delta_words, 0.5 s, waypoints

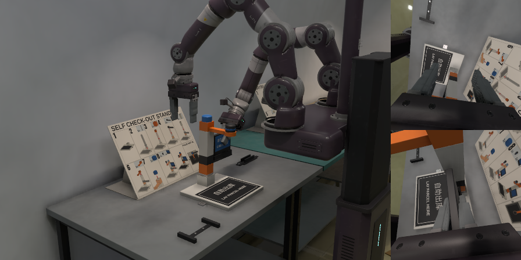R 100 503 1611, -46 70 -54, -77 -1 64, 16. L -45 352 1402, 0 100 0, -84 0 55, 67. Base. Camera 676, 0 27 96, 100 1 0

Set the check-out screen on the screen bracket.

R right 2 down 14 tipaway 0 close 16 L right 1 away 1 tipaway 0 B500500500
